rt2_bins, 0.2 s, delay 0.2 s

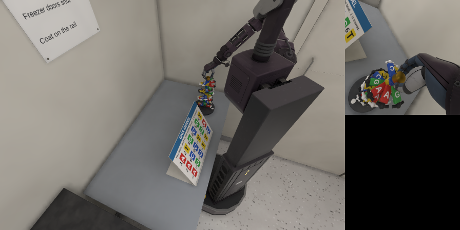R 427 -44 1065, 0 0 -100, 30 95 0, 22, tips 13 20 104, 20 55 105, 5 54 105, -9 34 56, -18 33 50. Base. Camera -348 507 1752, 62 -22 -76, -38 -92 -5

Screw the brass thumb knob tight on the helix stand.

0 127 129 128 128 128 113 239 128 128 128 128 127 127 127 127 128 128 128 127 128 128 127 128 128 128
